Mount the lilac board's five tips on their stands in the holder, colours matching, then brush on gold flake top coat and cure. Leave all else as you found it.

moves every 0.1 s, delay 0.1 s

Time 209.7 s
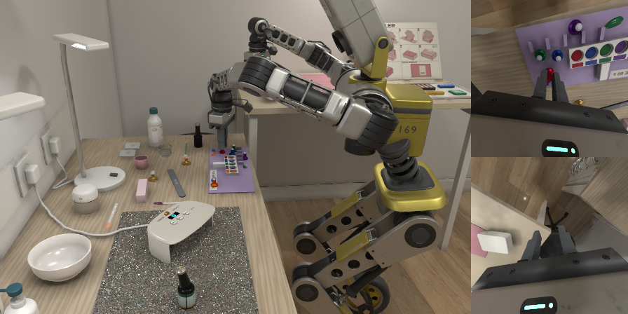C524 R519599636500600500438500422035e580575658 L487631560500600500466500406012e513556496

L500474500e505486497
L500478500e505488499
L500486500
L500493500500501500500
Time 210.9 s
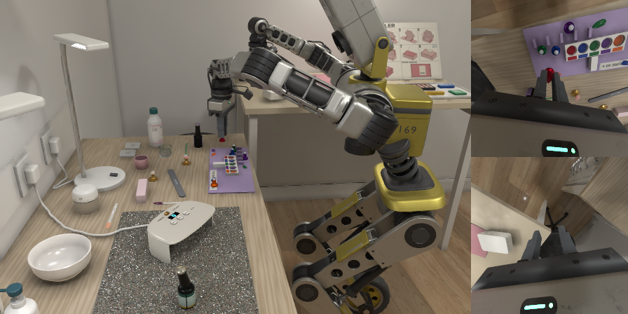C524 R519599636500600500438500422035e580575658 L488622560500600500466500406012e514551494

L512498478500481500500
L515501471500474500500e505480474
L514510474500476500500
L511518481500482500500
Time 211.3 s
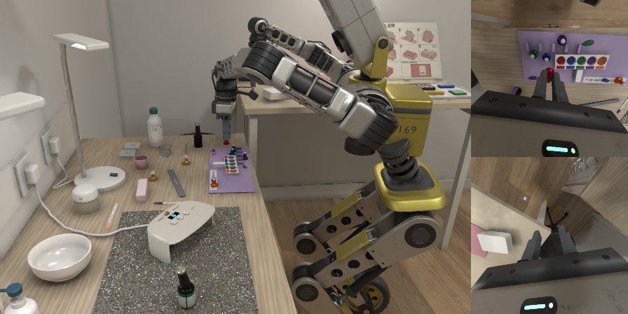C524 R519599636500600500438500422035e580575658 L493623549500600500499500400012e516545485

L506520490500491500500
L502515497500497500500
L500508500
L500503500
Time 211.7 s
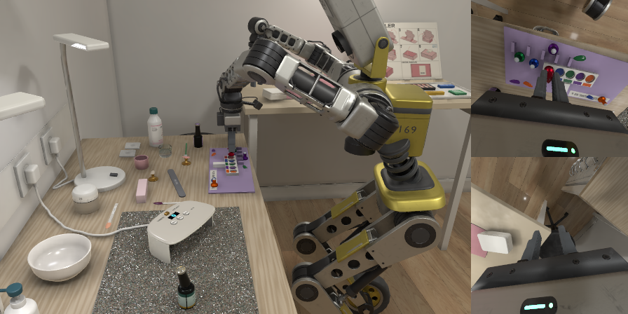C524 R519599636500600500438500422035e580575658 L495629546500600500508500400012e515546483

hold
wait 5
L500501501
L500502501
L500504500
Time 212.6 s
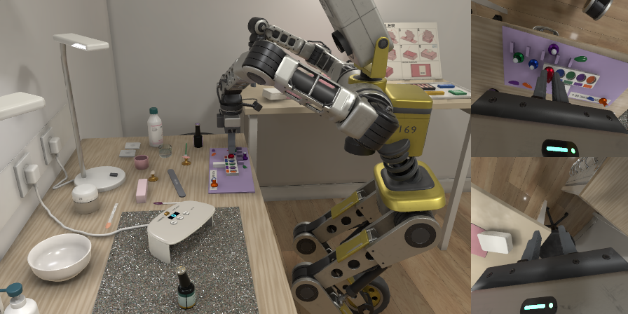C524 R519599636500600500438500422035e580575658 L495630547500600500508500400012e515546484

L500505500
L500504500
L500502500
hold
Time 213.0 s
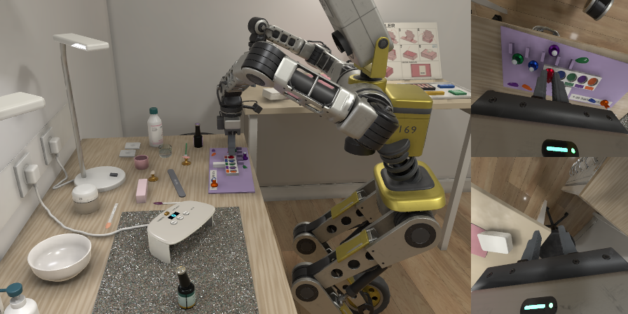C524 R519599636500600500438500422035e580575658 L495631547500600500508500400012e514547484

hold
hold
L500502500500500500504
hold
hold
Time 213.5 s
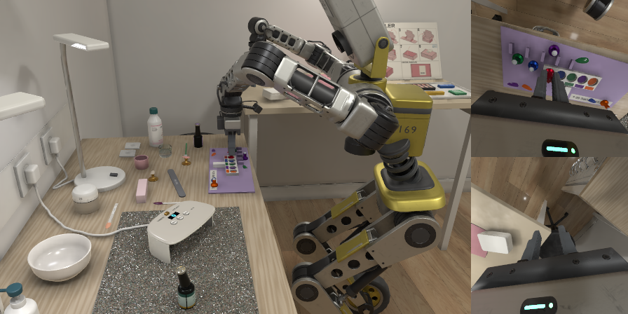C524 R519599636500600500438500422035e580575658 L495632547500600500508500400016e514547484

hold
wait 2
L499493500
L499486500500502500500
L496483504500511500500e503495501
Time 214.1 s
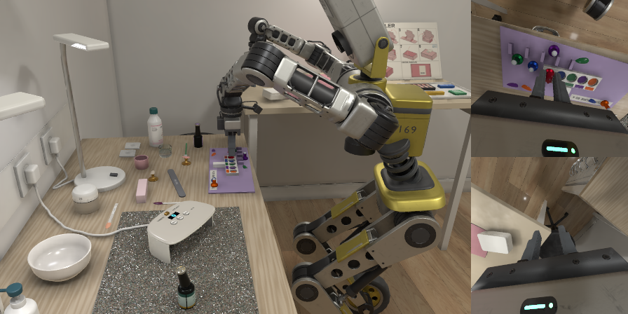C524 R519599636500600500438500422035e580575658 L495629547500600500507500400016e515546483

L492485509500521500500
L490491512500528500500
L489498513500531500500
L489500514499532500500
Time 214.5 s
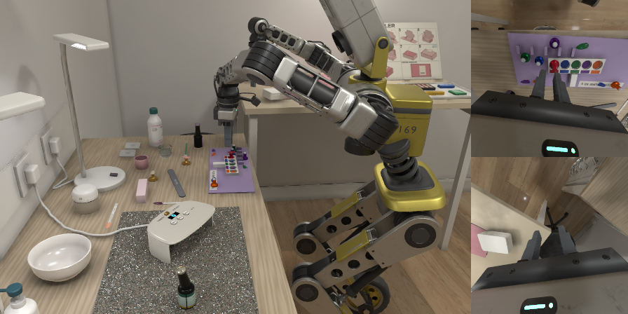C524 R519599636500600500438500422035e580575658 L491625551500600500469500405016e513549486

L489500514499533500500e497513514
L489500514500533500500e498511514
L488500514501533500500e498511514
L488500514500533500500
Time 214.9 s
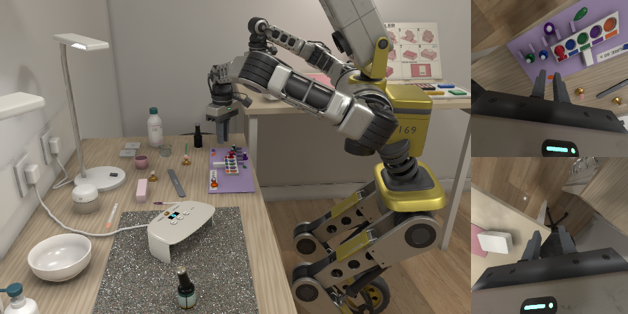C524 R519599636500600500438500422035e580575658 L487624557500600500432500427016e512555492

L489501514500532500500
L489501514500532500500
L489501513500531501500
L491503509500524501500
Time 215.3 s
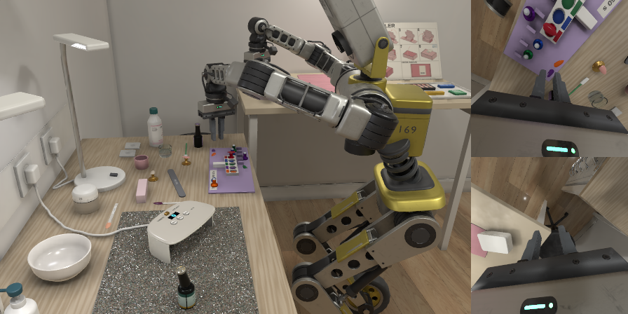C524 R519599636500600500438500422035e580575658 L482625563500600500406500466016e512561499

L495505506500516500500
L498504503500508500500
L499501501
hold
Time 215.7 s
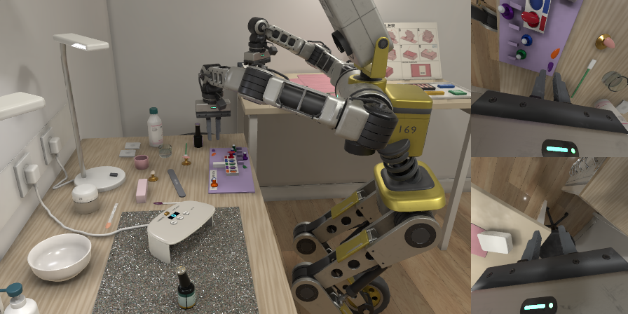C524 R519599636500600500438500422035e580575658 L480626565500600500401500486016e512564501

hold
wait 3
L500506498500500500503
L500513496500501500500e498503496
L500521495e497506497
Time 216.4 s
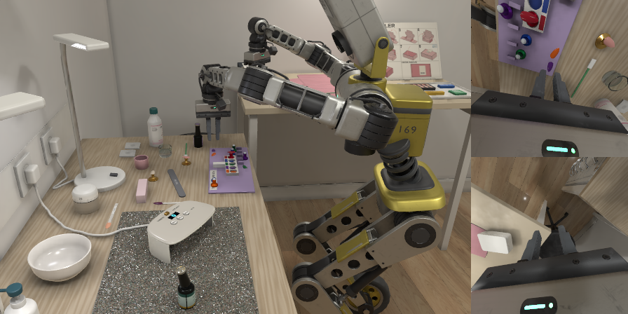C524 R519599636500600500438500422035e580575658 L480629564500600500401500487019e512564500

L500524497500501500500e497510498
L500519499e498509499
L500511499e499505499
L500505500e500502500
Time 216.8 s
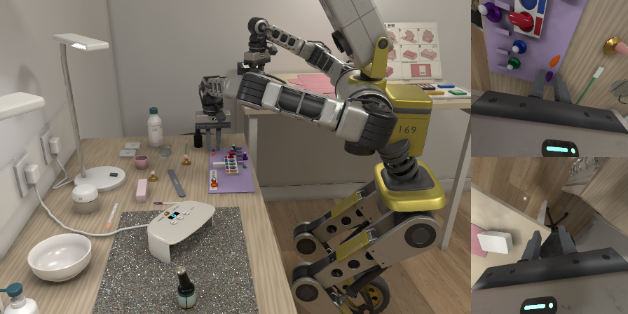C524 R519599636500600500438500422035e580575658 L480636563500600500401500488019e511568500

hold
hold
L500502500
L500501500
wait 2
L500500500500500500497
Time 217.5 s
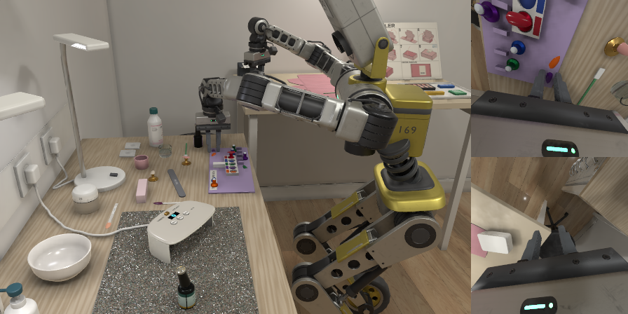C524 R519599636500600500438500422035e580576658 L480636563500600500401500488018e511568500

hold
L500500500500500500497
hold
L500500500500500500497
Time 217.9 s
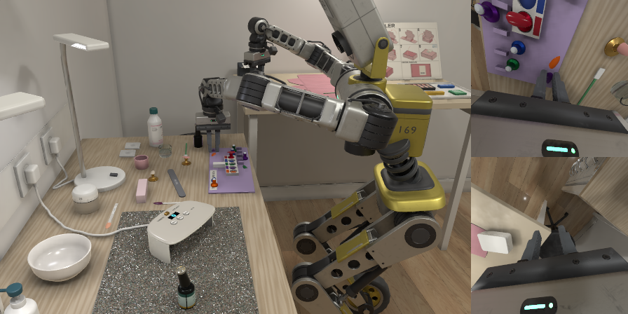C524 R519599636500600500438500422035e580576658 L480636563500600500401500488012e511568500

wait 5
L500495500
L500488500
L501477500500501500500
L504470498500505500500
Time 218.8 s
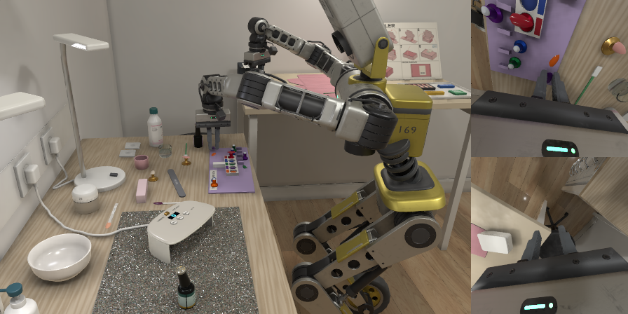C524 R519599636500600500438500422035e580576658 L480631563500600500401500488012e511565499

L513474492500514500500
L522485487500523500500e499482478
L525494485500528500500e499485476
L526498484500530500500
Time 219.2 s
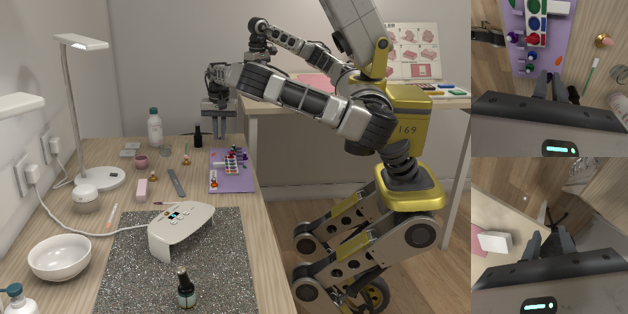C524 R519599636500600500438500422035e580576658 L488624559500600500402500519012e511558491

L527500484500530500500
L527500484499529499500
L527500485499529499500e500495481
L525500485500528500500
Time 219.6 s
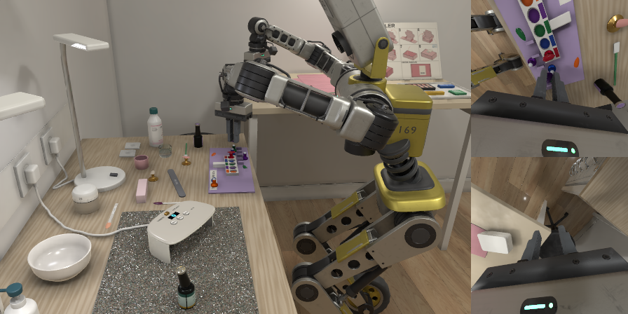C524 R519599636500600500438500422035e580575658 L499623552500600500420500559012e510556481

L520500488500522500500
L513500492500515499500
L506500496500507499500
L502500499
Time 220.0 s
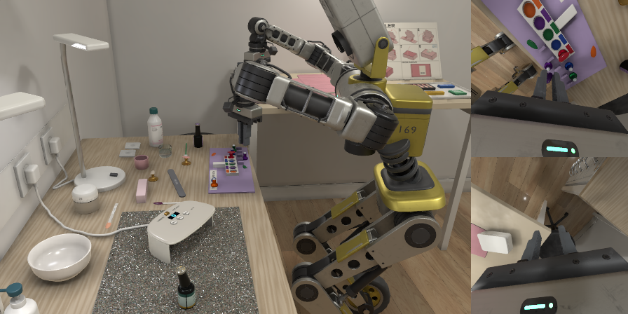C524 R519599636500600500438500422035e580575658 L505623548500600500436500577012e510556477

hold
L500500501499500500500
L500500500
hold
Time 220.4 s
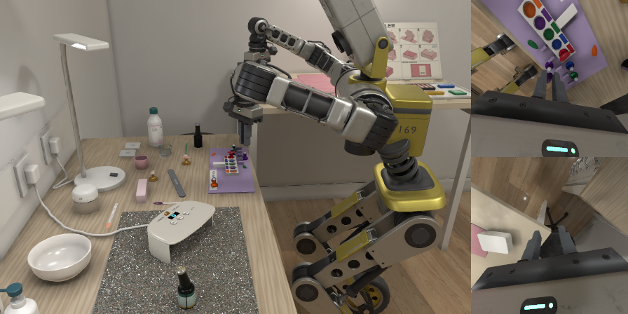C524 R519599636500600500438500422035e580575658 L506623548500600500437500577012e510556477

hold
L499505499
L498511498
L498516498
L498517498
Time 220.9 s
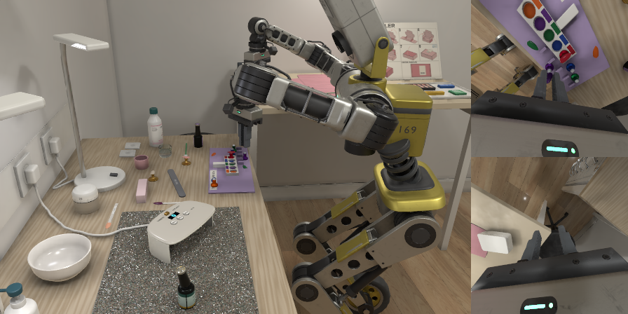C524 R519599636500600500438500422035e580575658 L505627547500600500436500577012e509558477

L499513499
L500508500
Le500499500
hold
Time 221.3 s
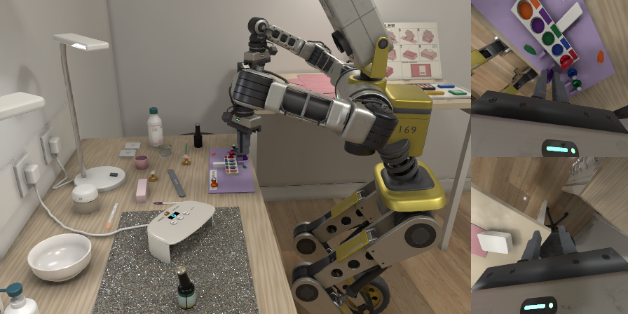C524 R519599636500600500438500422035e580575658 L505631547500600500436500577012e508560477

L500498500
L500492500
L500482500
L500477500
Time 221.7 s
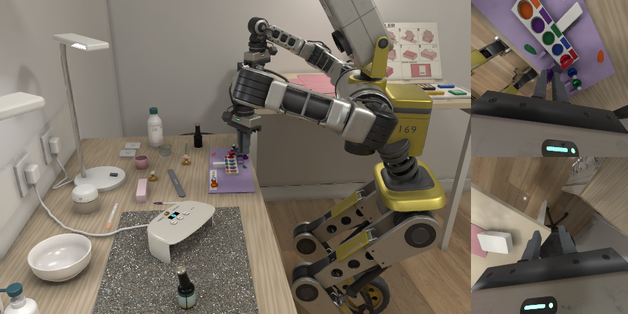C524 R519599636500600500438500422035e580575658 L505627547500600500436500577012e509558477

L500480500
L500487500
L500493500e503494499
hold
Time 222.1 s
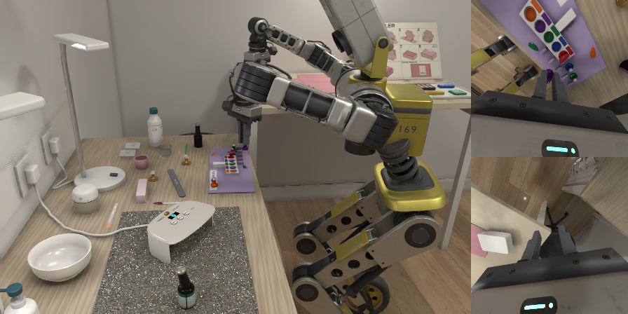C524 R519599636500600500438500422035e580575658 L505621547500600500436500577012e510555476

hold
hold
hold
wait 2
L498499496500504500500
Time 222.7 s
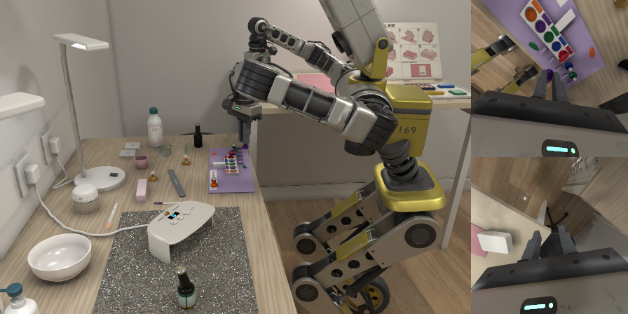C524 R519599636500600500438500422035e580576658 L505621547500600500437500578012e510554476

L495498490500509500500
L490498481501517500500
L486499474500524500500
L484501469500527500500e501506472
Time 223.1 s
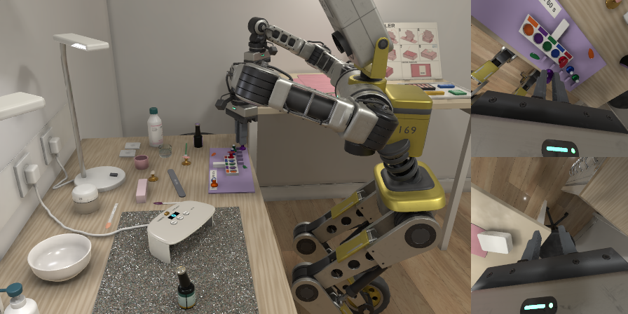C524 R519599636500600500438500422035e580576658 L501620539500600500457500590012e510557468

L483502469500528500500e502506472
L486509474500524500500
L491517482500517500500
L495518491499509500500
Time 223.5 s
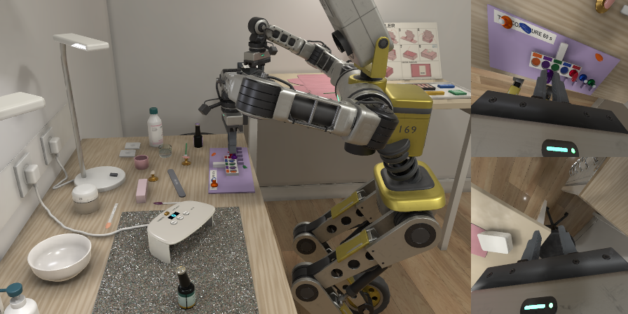C524 R519599636500600500438500422035e580575658 L495624529500600501490499599012e510561458

L499513497
L500507500
hold
hold
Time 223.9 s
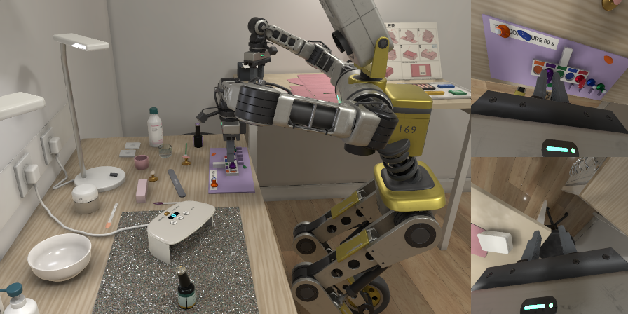C524 R519599636500600500438500422035e580575658 L494628528500600500492500600012e510563458

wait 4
L501500501
L501501501
L500502501
L500504500
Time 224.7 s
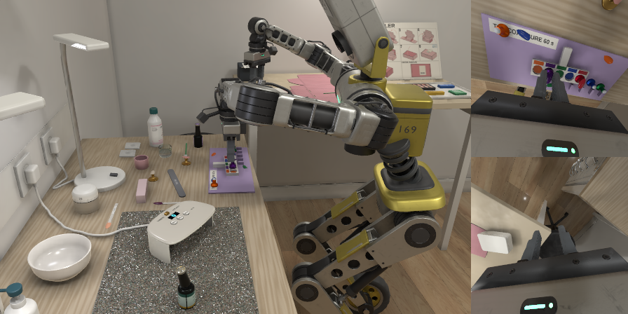C524 R519599636500600500438500422035e580575658 L494628528500600500492500600012e509563459

L500505500
L500504500
L500502500
L500501500
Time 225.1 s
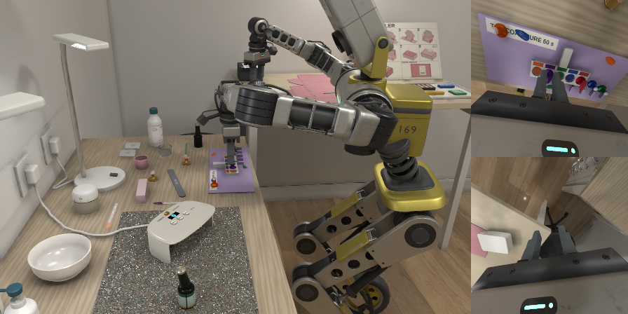C524 R519599636500600500438500422035e580575658 L494630528500600500492500600012e509564459

hold
hold
L500501500501500500504
hold
L500500500500500500500
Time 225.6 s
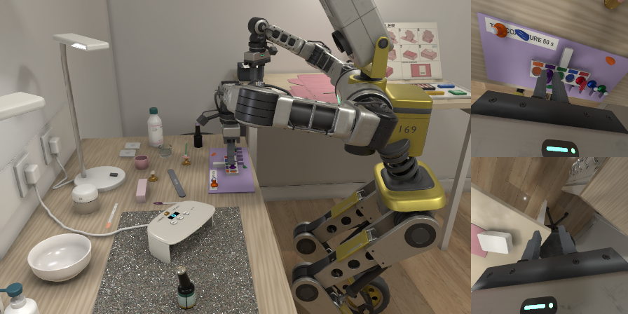C524 R519599636500600500438500422035e580575658 L494630528500600501492499600016e509564458

hold
hold
hold
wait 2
L500494500
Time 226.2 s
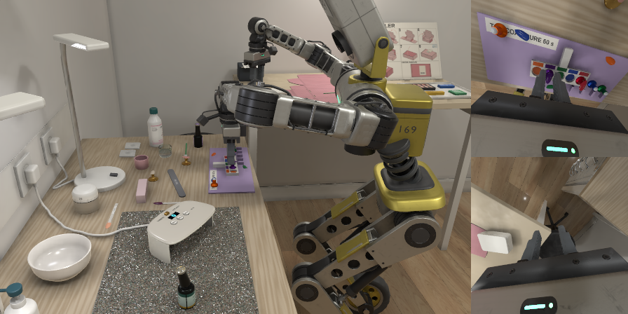C524 R519599636500600500438500422035e580575658 L494630528500600500492500600016e509564458

L499488499500498500500
L496486495500488500500e504490496
L493488490500477500500e505490493
L491493488500470500500e505492492
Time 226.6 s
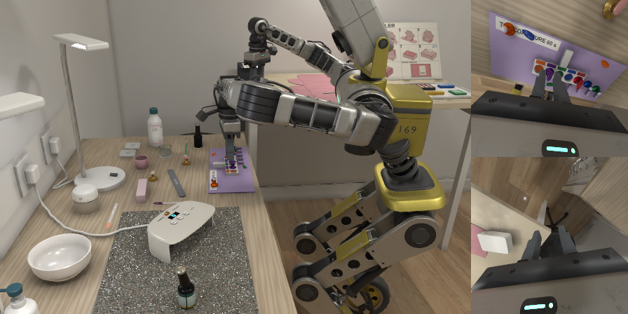C524 R519599636500600500438500422035e580575658 L492624525500600500469500595016e511560457

L489498487500468500500
L489500487500468500500
L490501487500468500500
L490500487500467500500
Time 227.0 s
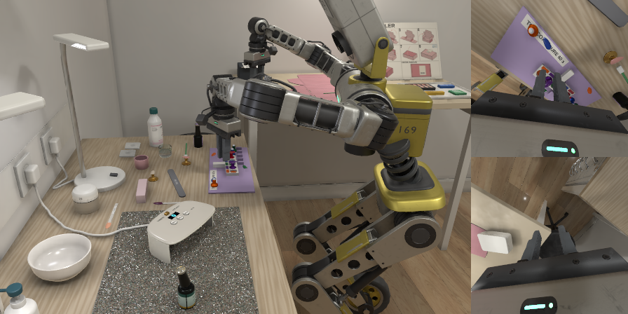C524 R519599636500600500438500422035e580576658 L488624520500600500433500574016e512560453

L490500487500467500500e504496493
L490500487500468500500e504495494
L490500488500470500500e503497494
L493503491500477500500
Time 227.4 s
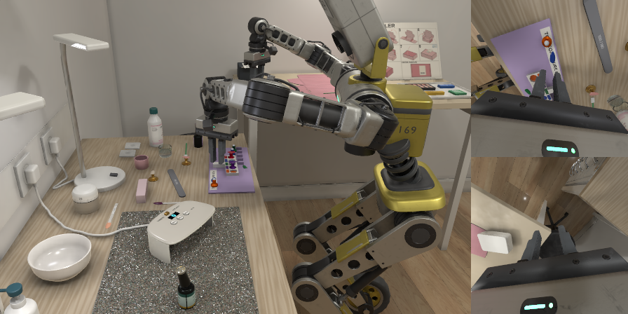C524 R519599636500600500438500422035e580575658 L483624514500600501405500530016e514558450

L496505494500485500500
L498504497500493500500
hold
hold
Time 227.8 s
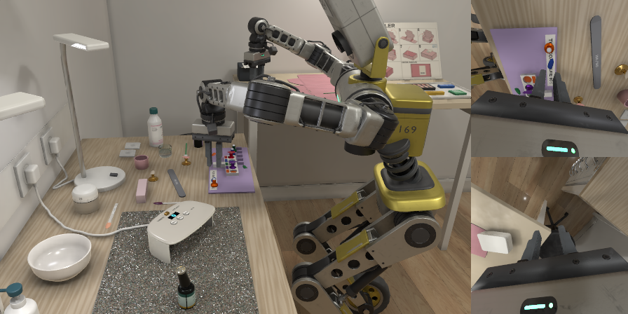C524 R519599636500600500438500422035e580575658 L483626513500600501402500521016e514559449

hold
hold
L500500500
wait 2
L499507499500501500503
L499514499500502500500
L500521499500502500500
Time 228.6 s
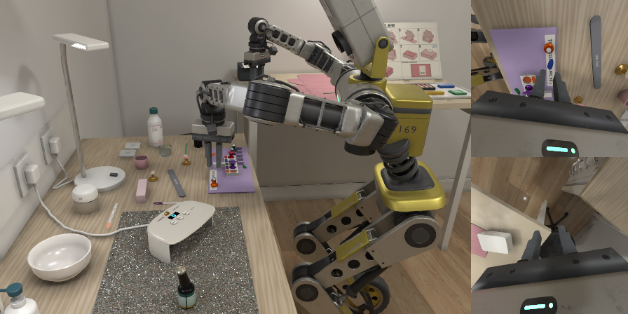C524 R519599636500600500438500422035e580575658 L482629513500600500403500523019e513560449

L500523499
L500519499
L500511500
hold
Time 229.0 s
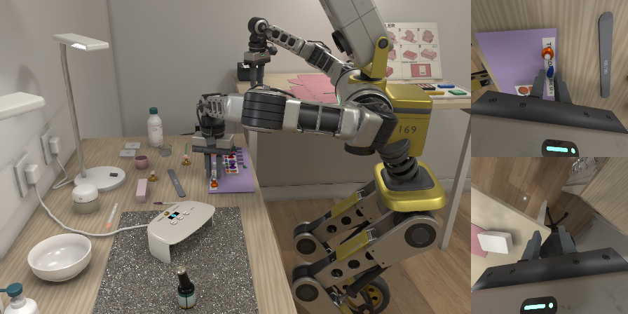C524 R519599636500600500438500422035e580575658 L482636513500600500403500523019e512564449

hold
L500501501500500500497
hold
L500501500500500500497
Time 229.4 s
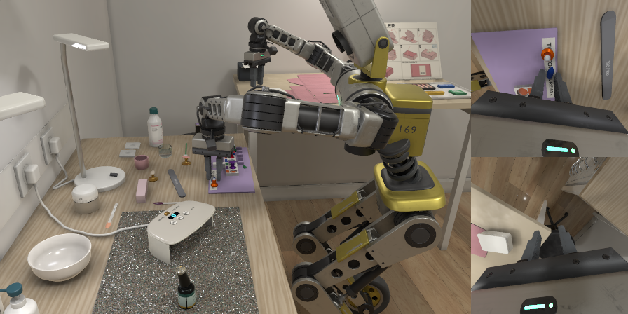C524 R519599636500600500438500422035e580575658 L483636513500600500403500523016e512564449

hold
L499501500500500500497
hold
L500501500500500500497
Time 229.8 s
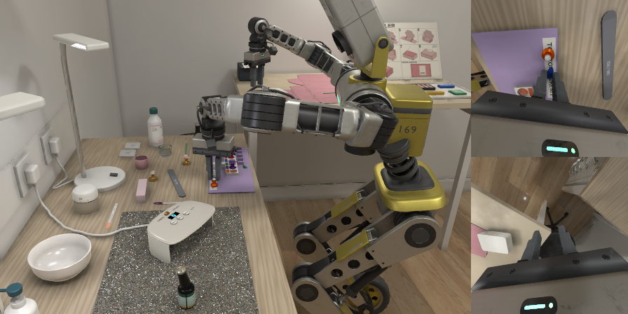C524 R519599636500600500438500422035e580575658 L482636513500600500403500524012e512564450

L500501500
Le501497500
hold
hold
hold
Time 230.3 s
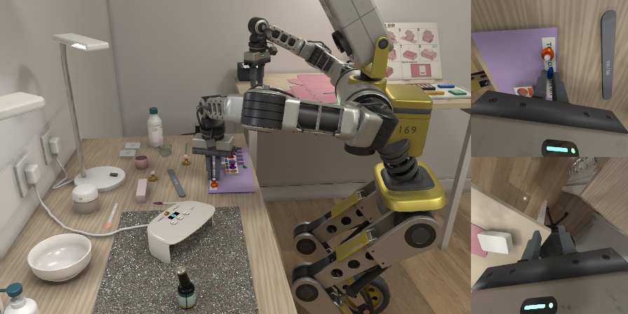C524 R519599636500600500438500422035e580575658 L482636513500600500403500523012e512563450

L500495500
L500487500
L500475502500502500500
L502468508500505500500
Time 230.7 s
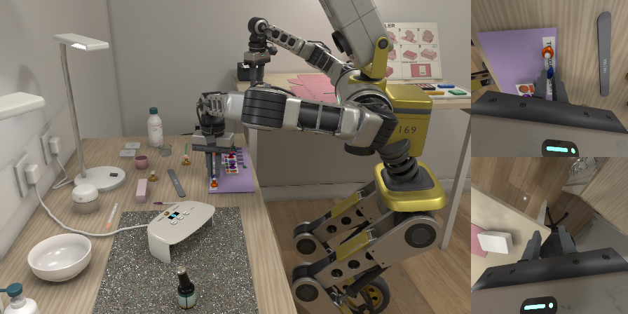C524 R519599636500600500438500422035e580575658 L483631513500600500403500525012e513561450

L508474524500514500500e498487516
L513487539500524500500e493492529
L515496547500529500500e491496537
L517499549500529500500
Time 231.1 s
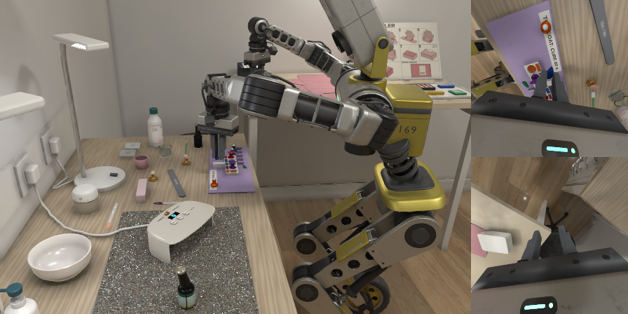C524 R519599636500600500438500422035e580576658 L488624530500600500418500557012e511558460

L517500549500529500500
L516500548500529500500
L514500544500527500500
L513500538501524500500e500502534
